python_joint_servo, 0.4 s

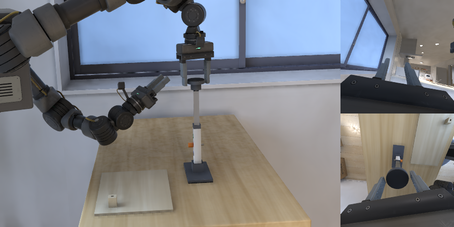R joints 118 6 -131 65 -66 40 -122, 643 -167 1066, 1 0 -100, -100 0 -1, 67. L joints 32 6 -69 83 72 6 -168, 627 76 1034, 82 3 58, 4 -100 1, 41. Torso joints 736. Base. Camera -36 -1617 1367, 36 90 -25, 92 -38 -3
right.servo_j([2.063, 0.100, -2.294, 1.142, -1.156, 0.706, -2.125])
right.gripper.move(0.067)
left.servo_j([0.550, 0.100, -1.205, 1.440, 1.253, 0.104, -2.931])
left.gripper.move(0.041)
torso.move(0.736)
base.move(0.000, 0.000, 0.000)

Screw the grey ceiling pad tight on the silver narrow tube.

right.servo_j([2.101, 0.078, -2.398, 1.179, -1.030, 0.765, -2.805])
left.servo_j([0.550, 0.101, -1.205, 1.439, 1.253, 0.105, -2.930])
